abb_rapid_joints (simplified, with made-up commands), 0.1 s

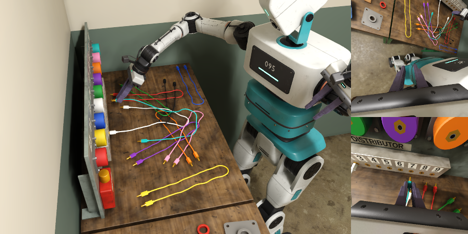R joints 56 77 -65 104 54 -60 52, 550 -472 71, 56 -17 -81, -30 -95 0, 14. L joints 136 86 -71 138 154 -101 77, 164 221 340, 3 -41 -91, 4 -91 41, 28. Torso joints 383. Base. Camera 896 659 953, -37 -66 -65, -87 49 0
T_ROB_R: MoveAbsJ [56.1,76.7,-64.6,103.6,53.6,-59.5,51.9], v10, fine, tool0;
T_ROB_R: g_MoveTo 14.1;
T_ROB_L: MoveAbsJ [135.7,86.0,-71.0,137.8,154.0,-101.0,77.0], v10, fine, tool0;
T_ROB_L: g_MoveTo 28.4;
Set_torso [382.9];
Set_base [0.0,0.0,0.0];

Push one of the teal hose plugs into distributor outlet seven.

T_ROB_R: MoveAbsJ [56.3,76.1,-64.6,102.6,53.7,-59.6,51.4], v40, fine, tool0;
T_ROB_R: g_MoveTo 0.3;
T_ROB_L: g_MoveTo 28.7;
